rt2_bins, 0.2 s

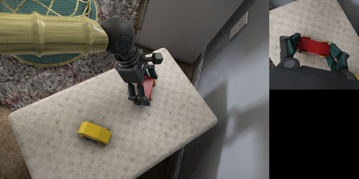R 738 172 481, 37 37 -85, 73 -68 3, 89. Camera 919 -65 1054, -30 32 -90, 44 88 17

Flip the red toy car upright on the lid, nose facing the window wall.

0 127 127 133 105 143 135 74
